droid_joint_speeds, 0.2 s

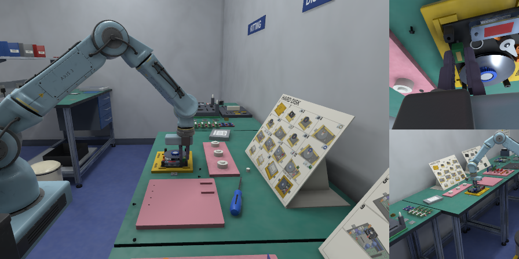R joints 58 45 -7 94 -5 48 100, 318 -489 864, 0 1 -100, 0 100 1, 13. Torso joints 506. Base. Camera -508 -496 1219, 96 -3 -29, -3 -100 0

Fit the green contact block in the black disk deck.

[0.00, 0.01, 0.00, 0.00, 0.00, -0.01, 0.00, 1.00, 0.000, 0.000, 0.000, 0.00]
